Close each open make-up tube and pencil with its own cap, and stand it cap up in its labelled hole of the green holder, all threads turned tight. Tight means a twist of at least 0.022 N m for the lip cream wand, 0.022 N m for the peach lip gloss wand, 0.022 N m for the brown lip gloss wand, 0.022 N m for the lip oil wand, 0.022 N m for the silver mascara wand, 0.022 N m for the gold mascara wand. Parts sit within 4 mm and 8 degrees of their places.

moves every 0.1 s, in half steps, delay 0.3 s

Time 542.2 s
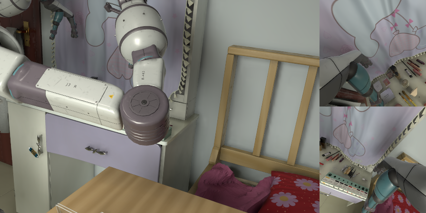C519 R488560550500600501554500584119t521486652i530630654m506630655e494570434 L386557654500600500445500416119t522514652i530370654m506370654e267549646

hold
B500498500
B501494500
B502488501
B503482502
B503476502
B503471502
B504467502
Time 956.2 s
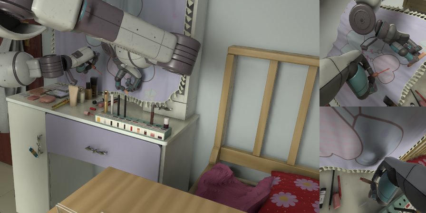C519 R468609613475596514592519535000t524544633i527569636m509556579e516543500 L430584618515551584445575464000t524457632i527430634m509444579e289588573

R518482466517462514500 L544508481e546516490
R516484467517464514500 L520504491
R517490464520464515500 L505504498
R515494465520464515500
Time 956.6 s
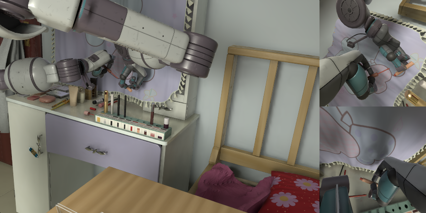C519 R470604606462591514577523559000t524544633i527569636m509556579e525539483 L447585611516551584445576464000t524457632i527430634m509444579e309596571

R516500467520468515500
R514500472519472513500
R511504480515480509500
R510502489510486507500
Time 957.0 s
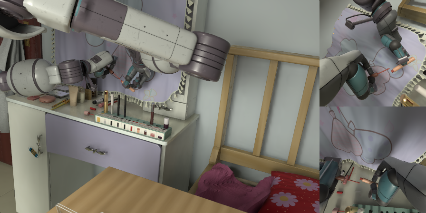C519 R473602599451586514558520579000t524544633i527569636m509556579e530537466 L448586610516551584445576464000t524457632i527430634m509444579e312597570

R505502496
hold
hold
hold
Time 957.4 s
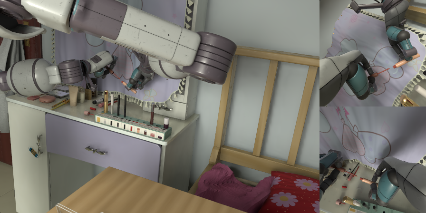C519 R474602595444581514546516587000t524544633i527569636m509556579e532536456 L448586610517551584445576464000t524457632i527430634m509444579e312597570

L501502497500498500500
L499504494501496497500
L502506490501494497500
L503508488503492497500
L506508489
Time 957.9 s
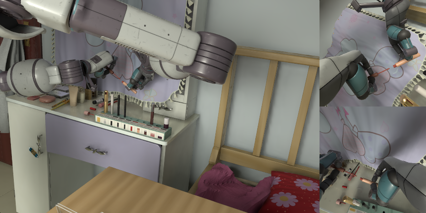C519 R474602595443581514546516587000t524544633i527569636m509556579e532536456 L448586610516551584446576464000t524457632i527430634m509444579e312597570

L507508490502496499500
L505504498502498499500
L502502499
hold
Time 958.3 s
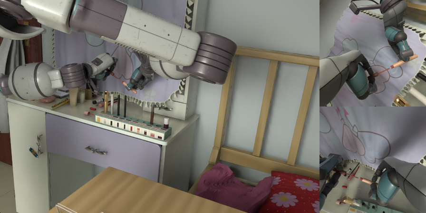C519 R474602595443581514546516587000t524544633i527569636m509556579e532536456 L449587608513550586449577463000t524457632i527430634m509444579e315600567

hold
hold
L504502500
Rt501507497i501492495 L506502499
L510504498
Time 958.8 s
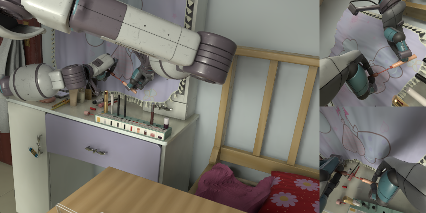C519 R474602595443581514546516587000t524544633i527569636m509556579e532536456 L450587608513549586449578463000t524457632i527430634m509444579e316601566

L509506496
L510506493
L508506494
L509506496
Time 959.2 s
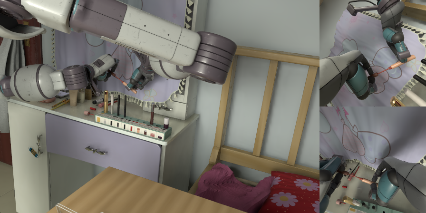C519 R474602595443581514546516587000t524544633i527569635m509556579e532536456 L451588607513549586449578463000t524457632i527430634m509444579e317601566

L509506496
L509506496e510498502
L509506496
L509504496
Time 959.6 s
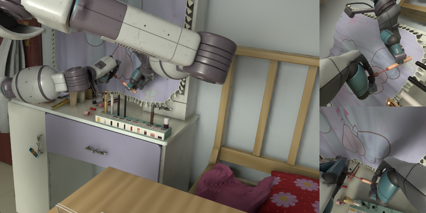C519 R474602595443581514546516587000t524544633i527569635m509556579e532536456 L453589606513549586449578463000t524457632i527430634m509444579e318602565

L511506495
L511506495
L511506495
L508506494
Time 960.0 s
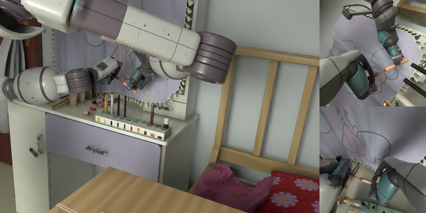C519 R474602595443581514546516587000t524544633i527569635m509556579e532536456 L454590606513549586449578463000t524457632i527430634m509444579e320602565

L509506496
L509506496
L509504496
L509506496
